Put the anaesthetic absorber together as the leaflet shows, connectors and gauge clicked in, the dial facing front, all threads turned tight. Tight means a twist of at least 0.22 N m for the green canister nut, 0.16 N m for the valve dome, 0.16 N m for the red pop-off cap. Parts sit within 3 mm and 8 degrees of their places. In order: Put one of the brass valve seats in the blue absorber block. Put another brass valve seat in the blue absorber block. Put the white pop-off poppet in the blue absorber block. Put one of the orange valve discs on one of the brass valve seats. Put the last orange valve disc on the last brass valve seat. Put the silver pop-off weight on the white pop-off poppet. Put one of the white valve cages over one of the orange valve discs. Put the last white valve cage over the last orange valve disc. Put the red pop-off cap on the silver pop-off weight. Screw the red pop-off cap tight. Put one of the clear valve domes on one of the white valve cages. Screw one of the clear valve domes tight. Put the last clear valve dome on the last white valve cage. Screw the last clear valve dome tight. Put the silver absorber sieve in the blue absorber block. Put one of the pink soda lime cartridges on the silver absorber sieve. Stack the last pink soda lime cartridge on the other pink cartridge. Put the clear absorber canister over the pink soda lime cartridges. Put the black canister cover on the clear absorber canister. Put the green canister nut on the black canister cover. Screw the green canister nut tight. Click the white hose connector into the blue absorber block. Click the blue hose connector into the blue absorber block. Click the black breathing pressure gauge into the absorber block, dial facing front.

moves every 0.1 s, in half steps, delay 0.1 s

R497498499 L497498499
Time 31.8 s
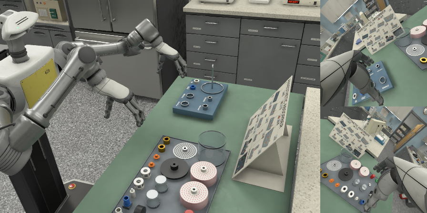C535 R461657461500600500595500467104t509490633i525612635m507613635r489613631e387641406 L502683579500600500405500532104t509510633i525388635m507387635r489387631e449680657

B501503500
B503510500
B506519500
B509528500
B512537500
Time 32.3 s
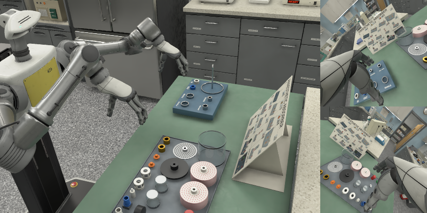C535 R465657466500600500595500467104t509490633i525612635m507613635r489613631e392641413 L506683585500600500405500532104t509510633i525388635m507387635r489387631e454680664

B515545500
B517552500
B519557501
R497498503 L497498503 B520561501
B520563500
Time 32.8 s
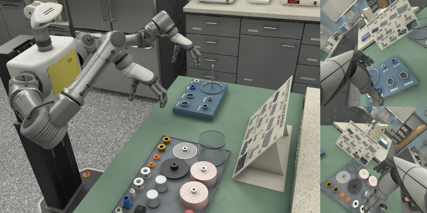C535 R484657491500600500595500468104t509490633i525612635m507613635r489613631e410641437 L525683610500600500405500532104t509510633i525388635m507387635r489387631e472680688

B520564500
B520563501
B520561501
B519557500
B517552500
